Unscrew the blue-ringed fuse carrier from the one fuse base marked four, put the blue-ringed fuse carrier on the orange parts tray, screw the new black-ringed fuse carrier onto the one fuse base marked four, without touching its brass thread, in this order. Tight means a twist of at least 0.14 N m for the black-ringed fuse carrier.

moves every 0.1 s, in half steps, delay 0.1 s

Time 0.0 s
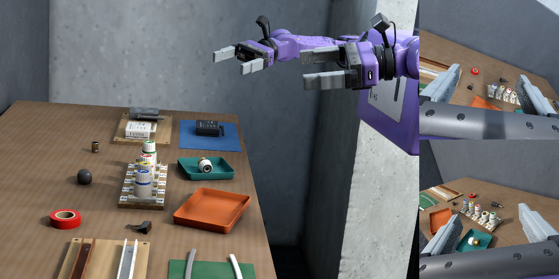C517 R522587713428516433431487571094e623586806 L551561573402518508504475597094e667604550

hold
L497502502499500498500
L489508506498500497497
L475518514497502492500
L460530523493504488497
L444542535489506483500
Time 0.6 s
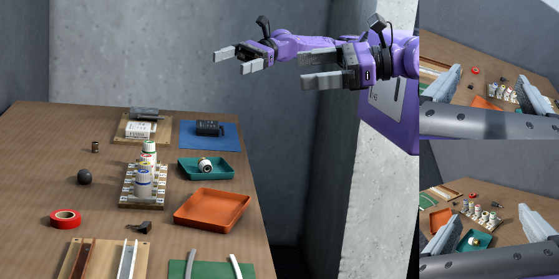C517 R522587713428516433431487571094e623586806 L550562574402520508503476597091e666603549

L430554544486508478496
L419562549486510475500
L413566551485510474496
L410568554485512474500
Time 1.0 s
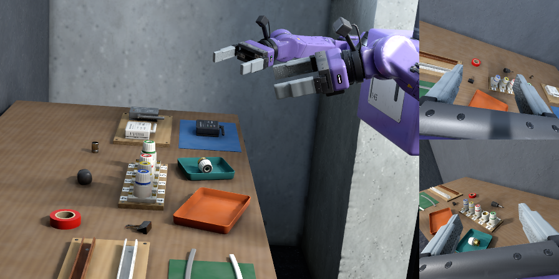C517 R522587713428516433431487571094e623586806 L538570581406532511505482598084e658589543

L411568555484512472497
L411568555484512472500
L411568555485512474496
L411568555486514473500
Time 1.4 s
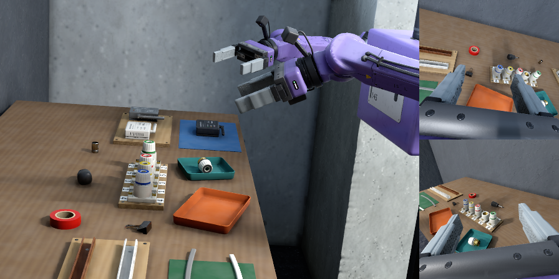C517 R522587712428516433431487571094e623586806 L523582591414549513510490599077e642564541

L411566555486516473497
L413566554486516473500
L413566554488516474496
L413566554488516474500
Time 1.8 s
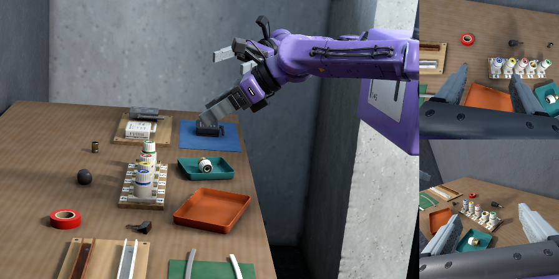C517 R522587713428516433431487571094e623586806 L507594600425564515517497598070e620548550

L411564555488516474496
L415564553488518474500
L418566551490518475497
L426566545490518475500
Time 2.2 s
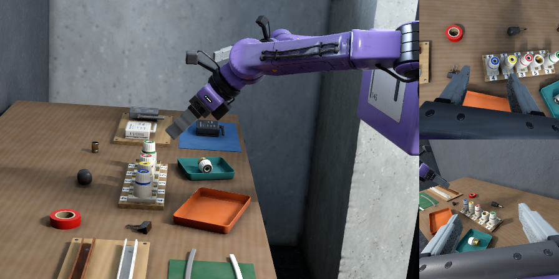C517 R522587713428516433431487571094e623586806 L490608611440578517528501596059e594548567

L435566537492518476500
L448560527493516478500
L460554520495514481497
L473540514496512485500
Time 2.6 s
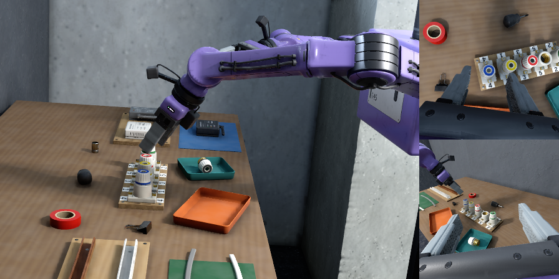C517 R522587713428516433431487571094e623586806 L479618617453586518537501593059e583555578

L483528508498508491500
L492516503499504496500
hold
hold
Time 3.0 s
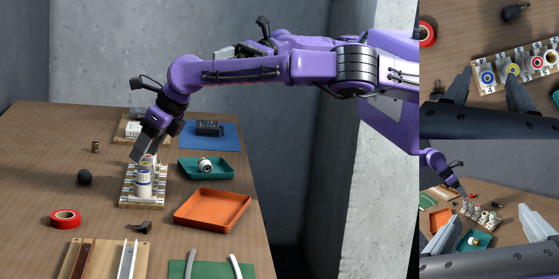C517 R522587713428516433431487571094e623586806 L476624618460590519542499591056e578562586

hold
L496510498498516501485
L496524498498530501500
L499542498498542501500
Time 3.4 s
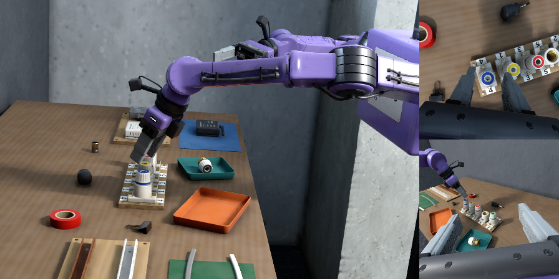C517 R522587713428516433431487571094e623586806 L475626618461590521549500587041e577564587

L501552502500544500500
L502550503500544500500
L504542505500542500500
L502524503500532500500
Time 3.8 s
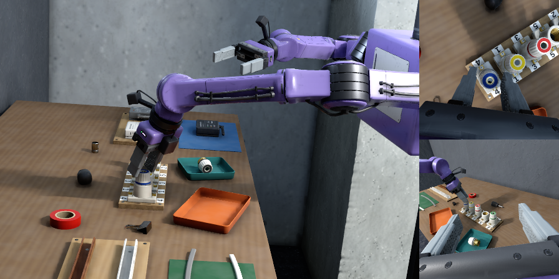C517 R522587712428516433431487571094e623586806 L475633618468590530568500573041e576570589

L501510502500524500500
L500500500500522500500
L502500499500524500460
L501500502500520500500
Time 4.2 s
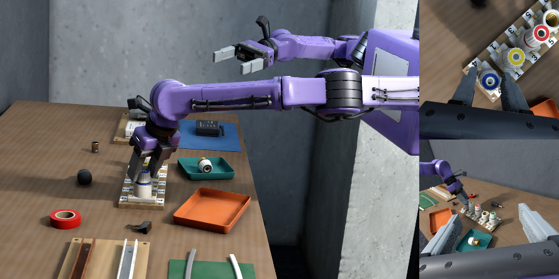C517 R522587713428516433431487571094e623586806 L476635619474590535580500559040e573576595

hold
hold
L498500497500496500500
L496500495498476501500
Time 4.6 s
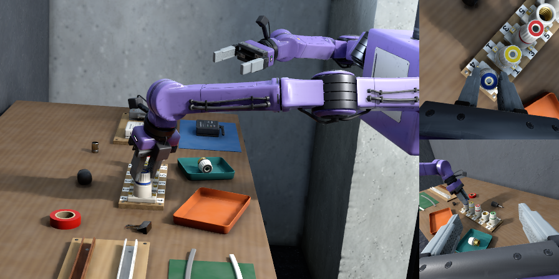C517 R522587713428516433431487571094e623586806 L476635619476590536583500555030e573577598

L495500496498452501500
L495500494498424501500
L495500494501404502500
L495500491501392502500
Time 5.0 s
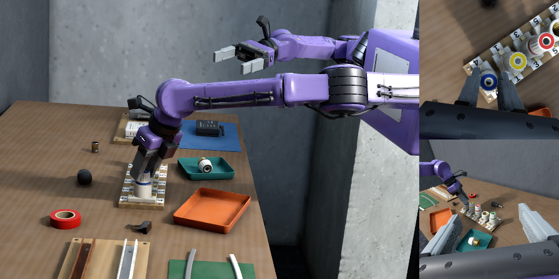C517 R522587713428516433431487571094e623586806 L475635619464590524557501582031e576570588

L498500491501386502500
L498498491501386502500
L498498491501386502500
L500498493501386502500
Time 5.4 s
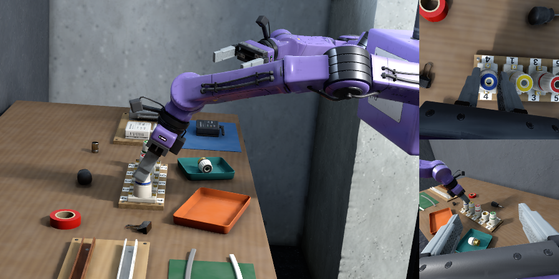C517 R522587713428516433431487571094e623586806 L475635618456590500501501600031e576564590

L501498492501390502500
L500498493501398502500
L500498493501408502500
L501498494500424503500
